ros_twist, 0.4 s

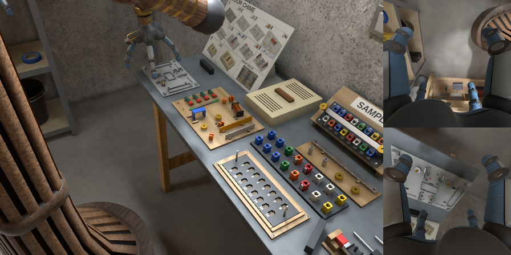R 626 69 71, 5 -6 -100, 74 67 0, 195, tips 0 -111 179, 110 0 179, 0 109 179, -111 0 179. L 293 654 277, 0 0 -100, 39 -92 0, 195, tips 0 110 179, 110 0 179, 0 -110 179, -110 0 179. Base. Camera -300 -779 788, 61 43 -66, 57 -82 0

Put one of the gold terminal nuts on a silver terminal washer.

right_twist: {linear: {x: -0.008, y: -0.017, z: 0.008}, angular: {x: 0.00, y: 0.00, z: 0.04}}
right_gripper: {position: 0.183}
right_thumb: {thumb_x: 0.000, thumb_y: 0.034, thumb_z: 0.000}
right_index: {index_x: -0.019, index_y: 0.000, index_z: 0.000}
right_middle: {middle_x: 0.000, middle_y: -0.021, middle_z: 0.000}
right_ring: {ring_x: 0.022, ring_y: 0.000, ring_z: 0.000}
left_twist: {linear: {x: 0.000, y: 0.000, z: 0.000}, angular: {x: 0.00, y: 0.00, z: 0.00}}
left_gripper: {position: 0.195}
left_thumb: {thumb_x: 0.000, thumb_y: 0.000, thumb_z: 0.000}
left_index: {index_x: 0.000, index_y: 0.000, index_z: 0.000}
left_middle: {middle_x: 0.000, middle_y: 0.000, middle_z: 0.000}
left_ring: {ring_x: 0.000, ring_y: 0.000, ring_z: 0.000}
cmd_vel: {linear: {x: 0.000, y: 0.000}, angular: {z: 0.000}}
